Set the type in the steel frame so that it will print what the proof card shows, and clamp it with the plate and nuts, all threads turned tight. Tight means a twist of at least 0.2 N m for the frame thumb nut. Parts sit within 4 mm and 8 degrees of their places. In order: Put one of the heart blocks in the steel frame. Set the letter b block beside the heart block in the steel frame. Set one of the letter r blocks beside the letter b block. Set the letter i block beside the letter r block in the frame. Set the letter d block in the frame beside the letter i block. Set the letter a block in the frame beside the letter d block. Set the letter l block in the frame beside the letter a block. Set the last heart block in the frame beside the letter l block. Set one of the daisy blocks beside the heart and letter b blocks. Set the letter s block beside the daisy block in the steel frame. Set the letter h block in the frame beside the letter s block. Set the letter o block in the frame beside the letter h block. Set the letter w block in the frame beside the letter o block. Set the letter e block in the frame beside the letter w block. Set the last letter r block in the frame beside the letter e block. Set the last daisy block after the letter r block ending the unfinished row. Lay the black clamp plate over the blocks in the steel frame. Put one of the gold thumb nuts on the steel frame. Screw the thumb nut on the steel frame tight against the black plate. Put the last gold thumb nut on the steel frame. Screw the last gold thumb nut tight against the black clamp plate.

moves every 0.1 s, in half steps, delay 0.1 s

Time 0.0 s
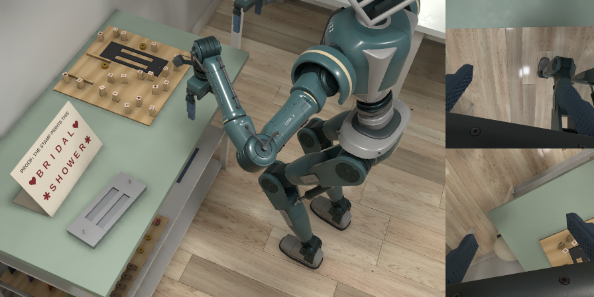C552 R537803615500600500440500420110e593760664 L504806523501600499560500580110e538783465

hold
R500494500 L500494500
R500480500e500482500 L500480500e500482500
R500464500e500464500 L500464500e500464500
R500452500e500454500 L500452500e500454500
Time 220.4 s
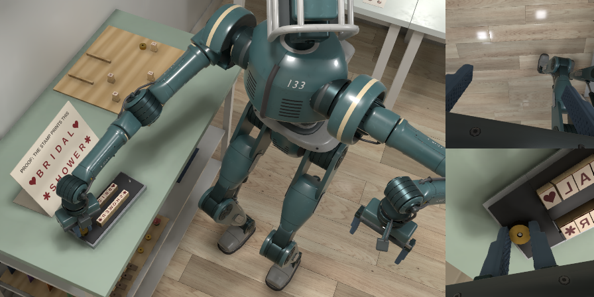C552 R423859447500600501585499553023e462794509 L608793407500600501421500562110e667770439

R500498496497570501500
R499500502502466501500
hold
hold
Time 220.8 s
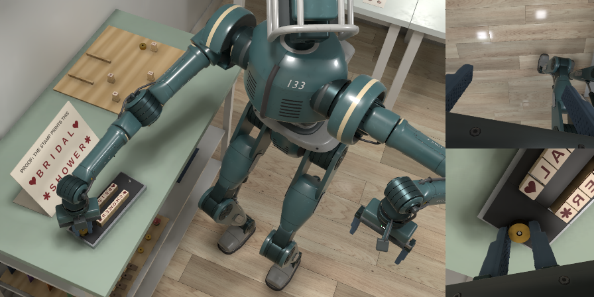C552 R423859447500600501592500539024e462794510 L608793407500600501421500562110e667770439

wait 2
R499500502500498500511
R499500502498494499500
R500500500498470499500
R501502498500444500500
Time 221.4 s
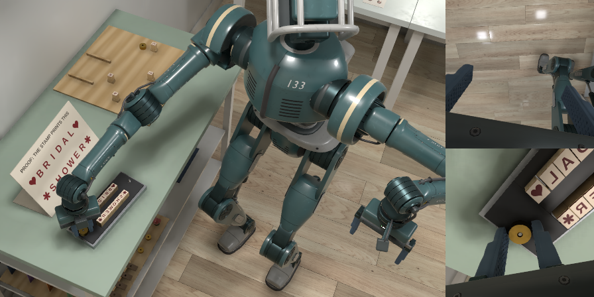C552 R422859447500600500591500541034e461794510 L608793407500600501421500562110e667770439

R501500498502430501500
R501500498502434501478
R500500500500458500500
R500500500500484500500
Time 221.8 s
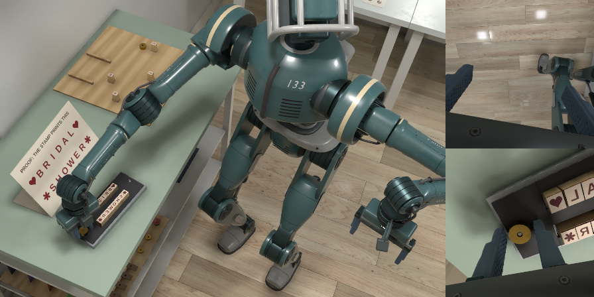C552 R423859447500600501564499577034e461793510 L608793407501600501421500562110e667770439

hold
R500500500500502500500
R500500500500514500500
R500500500500526500500
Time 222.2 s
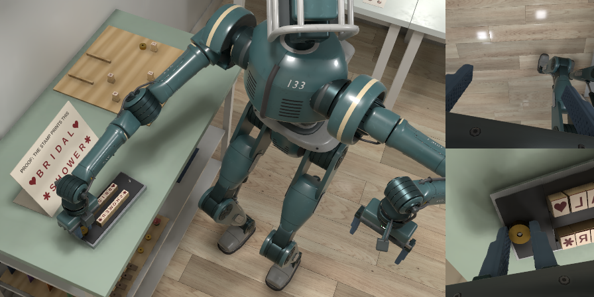C552 R423859447500600501559499581025e461794510 L608793407501600501421500562110e667770439

R500500500500534500500
R500500500497532501500
R500500500497524501500
R500500500500516500500
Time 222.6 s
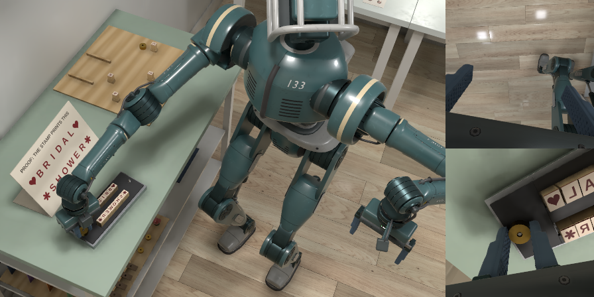C552 R423859447500600500574500567025e461794511 L608793407501600501421500562110e667770439

R500500500500512500500
R500500500500512500500
R500500500500512500500
R500500500500512500500
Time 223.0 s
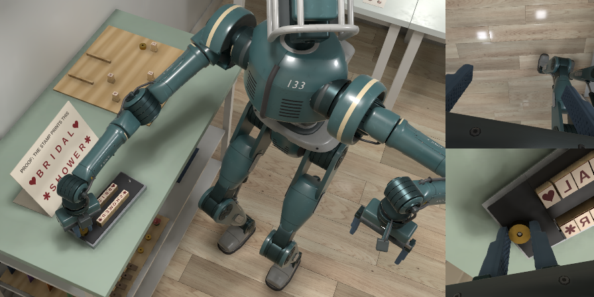C552 R423859447500600500580500559025e461794511 L608793407501600501421500562110e667770439

R500500500500518500500
R500500500500528500500
R500500500500532500500
R500500500500532500500
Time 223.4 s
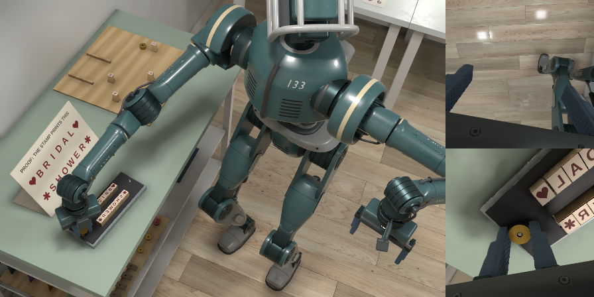C552 R423859447500600500588500547024e461794510 L608793407501600501421500562110e667770439

R500500500498532499500
R500500500498532499500
R500500500500524500500
R500500500500518500500
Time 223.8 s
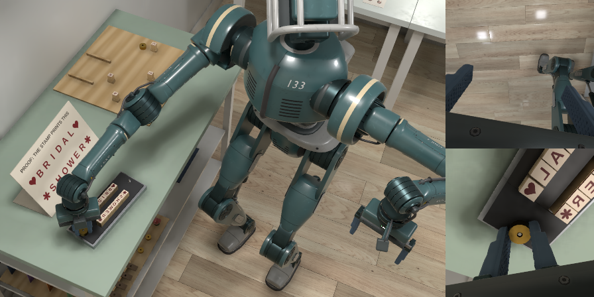C552 R423859447500600500596500526024e461794511 L608793407501600501421500562110e667770439

R500500500500514500500
R500500500500512500500
R500500500500512500500
R500500500500512500500
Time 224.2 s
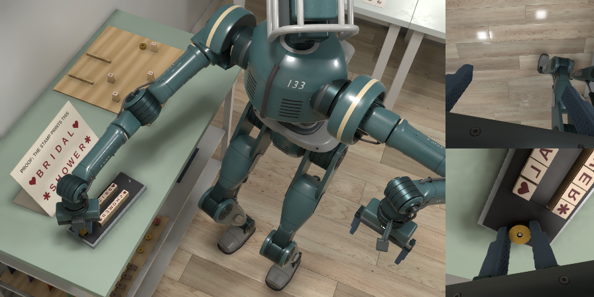C552 R423859447500600500599500517025e461794510 L608793407501600501421500562110e667770439

R500500500500512500500
R500500500500512500500
R498500499500512500500
R498500499500512500500
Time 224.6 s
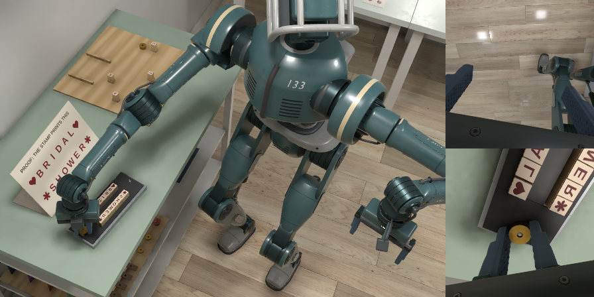C552 R423859447500600500600500508025e461794510 L608793407501600501421500562110e667770439

R498500499500512500500
R500500500499512502500
hold
hold
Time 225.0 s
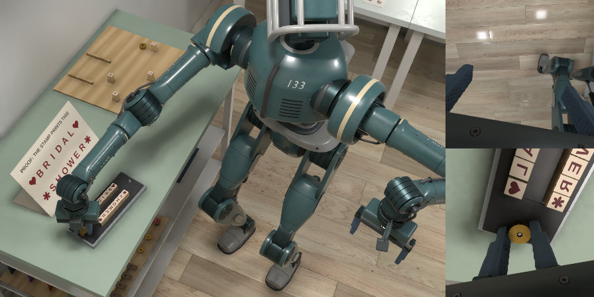C552 R423859447500600500600500500025e461794510 L608793407501600501421500562110e667770439

hold
R500500500500500500510
R500500500500500500509
hold
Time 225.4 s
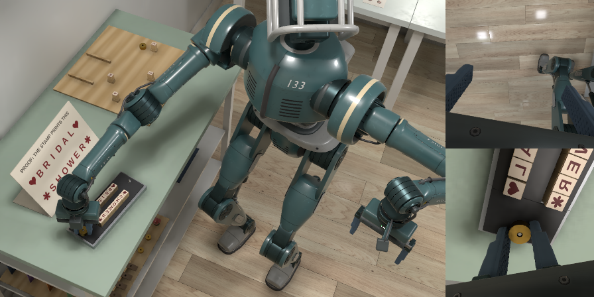C552 R423859447500600500600500500030e461795511 L608793407501600501421500562110e667770439

hold
R500500500500482500500
R500500500500448500500
R500500500502424501500
